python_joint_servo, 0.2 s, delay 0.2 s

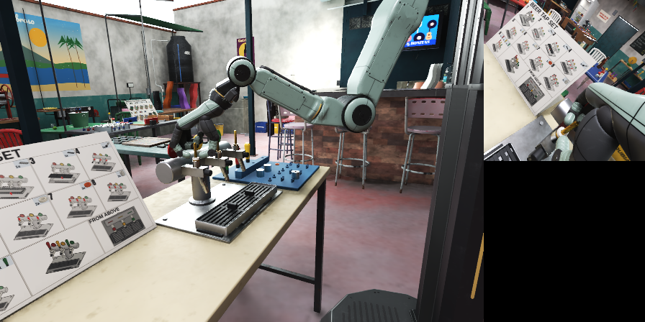R joints -29 17 101 -11 -80 15, 621 279 964, 4 1 -100, 98 21 4, 11, tips 22 35 129, 23 77 131, 8 52 89, -13 48 79. Torso joints 725. Base. Camera 261 948 1149, 31 -92 -25, -95 -31 -4
arm.servo_j([-0.509, 0.302, 1.756, -0.189, -1.398, 0.267])
arm.gripper.move(0.011)
arm.move_thumb(0.022, 0.035, 0.129)
arm.move_index(0.023, 0.077, 0.131)
arm.move_middle(0.008, 0.052, 0.089)
arm.move_ring(-0.013, 0.048, 0.079)
torso.move(0.725)
base.move(0.000, 0.000, 0.000)

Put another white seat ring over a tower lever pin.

arm.servo_j([-0.508, 0.321, 1.792, -0.187, -1.452, 0.256])
arm.gripper.move(0.009)
arm.move_index(0.023, 0.076, 0.131)
arm.move_middle(0.008, 0.053, 0.089)
